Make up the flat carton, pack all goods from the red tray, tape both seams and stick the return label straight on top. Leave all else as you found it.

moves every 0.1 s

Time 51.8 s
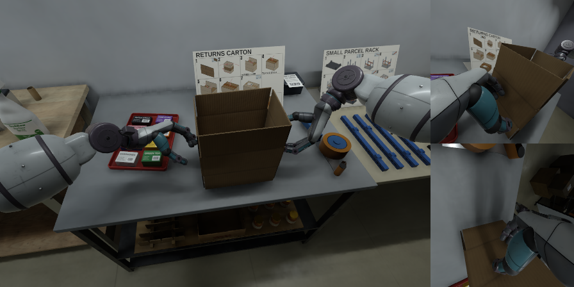C548 R558634380409539513520568429053t523522654i530595655m506595655e649572291 L477636363573564478471500404062t521484653i531402655m506400654e355590263 E492549

Rt495501499
Li502490501
Rt495500500
Rt495500500 Li502490500
R493501500t494500500 L505501500
R493505499m500499499 L506505500
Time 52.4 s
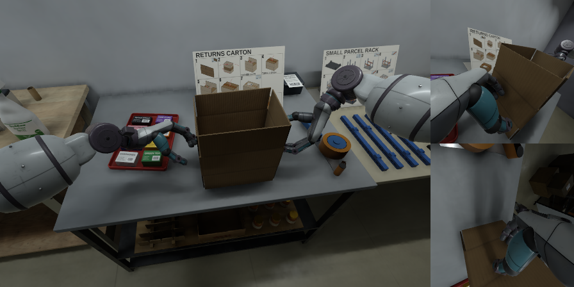C548 R557635381409540513520568429054t523521653i530595655m506595655e649572292 L477636363573564478471500404062t521484653i530401654m506400654e354590264 E492549

R493509499 L505508500
R493512499 L505512499i502489501
R495510500m499499500e497501504 L504512499
R503507501t495501500m499500501 L496509498i501489501
R513504503501498499500m500501501 L486505497500502500500i501489500e495497494
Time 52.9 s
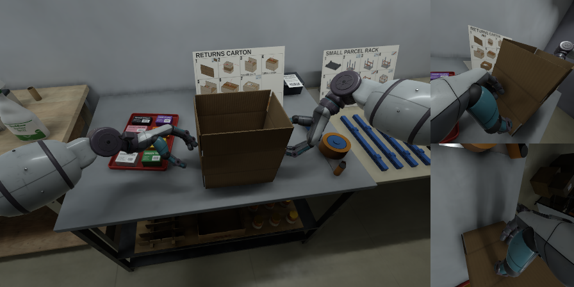C548 R559639380409539513519568429054t517520653i530595655m505594654e649572292 L476640362573564478471500404067t521484653i532393655m506400654e355592262 E492549

R521501504507496501500t500502500 L479499497501503501500i500495500
R523497504514492506500t504500500 L478494497503504501500i498506500
R517497502525487512500m500501500 L485493497506506502500i498509500
R511497503535482516500t503500500 L492491498508507502500i499508499
R507495504540480516500 L496489499509508502500
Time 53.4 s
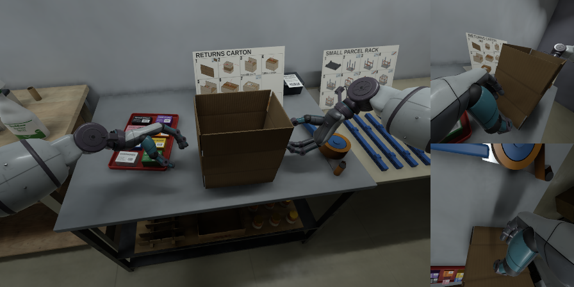C548 R567637382402519503516593466054t521521653i530595655m506595655e653573285 L468637361570568478462508408063t521484653i530400655m506400654e352591259 E492549

R506494504540479515500t501500500 L496489499509509503500
R505491504540477511500e505504488 L497489499510510503500
R504490505541477506500e503502493 L499488499510510503500
R503486505541477501500 L501488499511511502500
R503486503541477496500 L501486500511511503500
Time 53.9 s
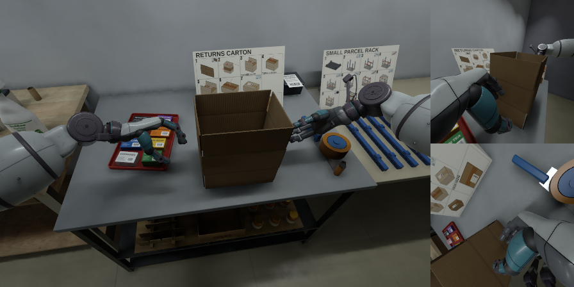C548 R569631383405515472503592539054t521521653i530595655m506596655e655575279 L467631360562576480446523419063t521484653i530400654m506400654e352591259 E492549

R502483502542477493500 L502487499512511503500
R501482502542477491500 L503486499512511503500
R501482500542477489500 L503487498511511503500
R501483498542478488500e511486486 L502487499510510503500
R502483496542479487500e513482483 L502488500510509502500
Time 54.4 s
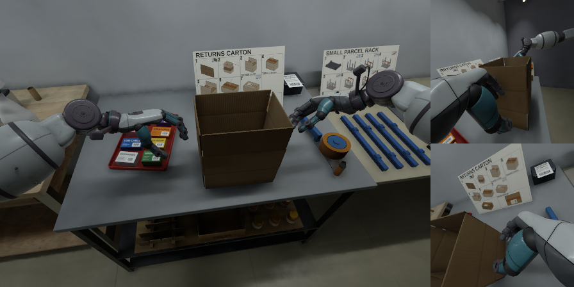C548 R571625383427558464488541590054t521521653i530595655m506596655e659571274 L468624360554583485431534436063t521484653i530400654m506400654e354591261 E492549

R501483495542480487500e514482480 L502489499510509502500
R501484493542480486500 L502489499509509503500
R501486491541480485500 L502489499509509503500
R501486491541480486500 L503489499509509502500
R501488491540480487500 L502491498509508502500e501496505
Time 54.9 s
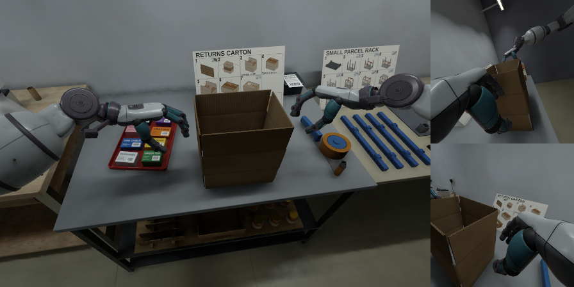C548 R573618381454589499456479587054t521521653i530595655m506596655e666561263 L469619360549587492421541454063t521484653i530400654m506400654e355591263 E492549

R501490494534480490500 L502491499508507502500
R500492497527479492500 L501490500507507502500
R499495500520476494500 L502493499507507502500
R498494502516471496500 L502491500508508502500
R498492505511466497500 L502491500508508503500
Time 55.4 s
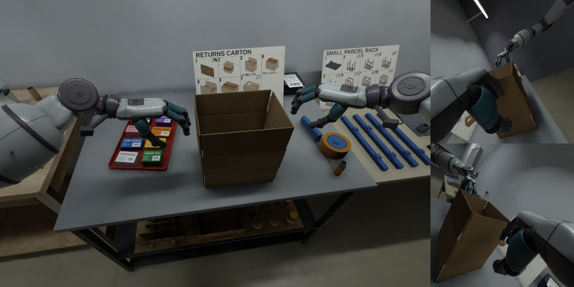C548 R573614380460590519423456545054t521521653i530595655m506596655e667564260 L469614360545589498415543471063t521484653i530400654m506400654e356590266 E492549

R496493507506463498500e473545540 L502490500508508503500
R494493510501462498500e464541556 L502491499508508502500
R492493511498460497500e455533568 L501491499509508502500
R492494509498466497500e457521562 L500494499507506502500
R494495505498480498500 L500495500504503501500
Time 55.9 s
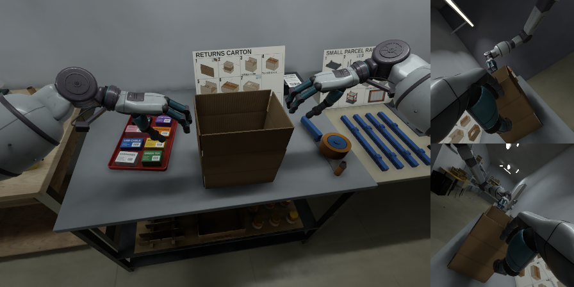C548 R569610383456590497411456490054t521521653i530595655m506596655e650582284 L470610359542591506410542488063t521484653i530400654m506400654e356589268 E492549

L500498499
R501500498
hold
hold
hold
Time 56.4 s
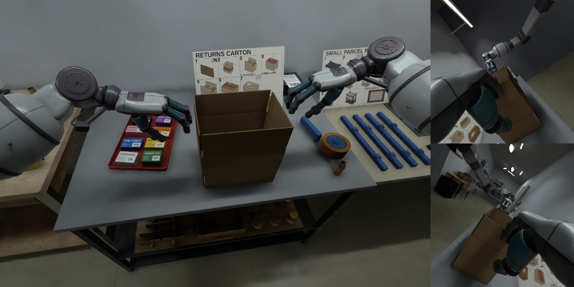C548 R569610383457590495410457488054t521521653i530595655m506596655e647582288 L470610359542591506410542488063t521484653i530400654m506400654e356589269 E492549

R499501502 L499502502
R500501501
hold
hold
hold
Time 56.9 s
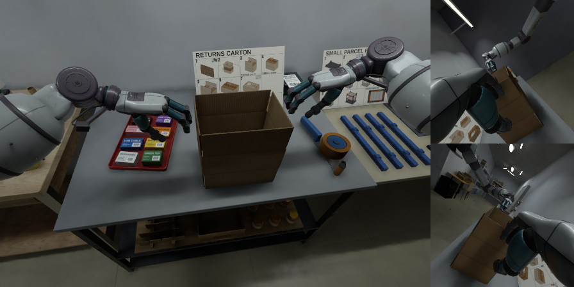C548 R569610384458590494410457488054t521521653i530595655m506596655e646583289 L470611360542591506410542488063t521484653i530400654m506400654e357589269 E492549

R484498501501500496500t500501500i500499500m500498500 L515498504499500504500i500501500m500501500
R468497501501500492500i500499500m500499500 L530497508499500508500t500496500i500505500m500505500
R460499500501500488500t501508499i500495499m500497499 L538498509499500511500m500505500
R464505498502500486500t501518497i500489498m500495498 L536504508498500514500t500496500i500505500m500505500e521485538
R468511496503500484500t502527494i500483497m500492498 L532511505498500516500t500496500i500504500m500503500e522483538
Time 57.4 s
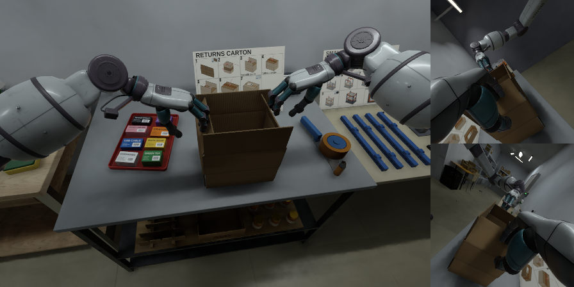C548 R555611383474597496404474487033t522534651i530586653m506588653e643582294 L483611363526596503404526487052t521480653i530406654m506408654e364586282 E492549

R474517496503500483500t501520495m500494499 L527516503498500518500t500496500
R482521498502500484500t499486503i500508502m500505503 L518521502498500517500t500501500i500499500
R489522500502500486500m500509503e494496510 L512522502498500515500t500494499i500504500m500501500
R495523500502500489500m500510503 L505524501499500511500t501487498i500507499m500504499
R498523500501500493500i500507501m500507501 L502524501499500507500t501482497i500510499m500505499
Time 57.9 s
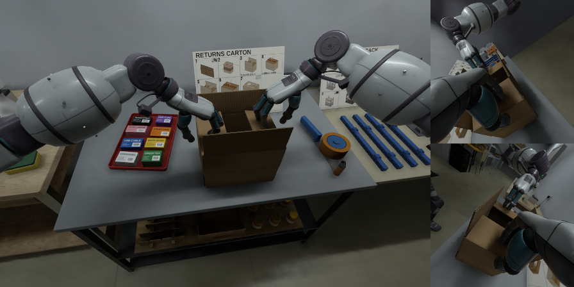C548 R549621383498600500401498487045t521526653i530589654m506593655e639580300 L489620364503600500401503487036t522469652i530413653m506412654e373580295 E492549

R500523501i500505501m500504501 L499524501500500504500t500503501i500496501m500498501
R502522501 L497523501i500493502
R502522501500500499500m500502501 L496522500i500491502m500495501
R503521501i500499500m500501501 L496522500i500497500
R505519501 L495521499i500501500m500498501
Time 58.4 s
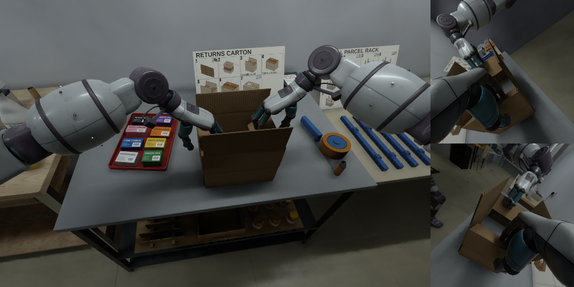C548 R550631383500600500401500487049t521525653i530593655m506596655e638583299 L489630364501600501401501487047t522475653i530407655m506407654e375584294 E492549

R507518501i500498500m500498500 L494519499
R508517502m500497500 L493517499i500502500m500501500e496502495
R508515502m500497500 L492515499
R505510501 L494510500i500503500m500502500
Ri500498499m500497499 L496506500m500502500
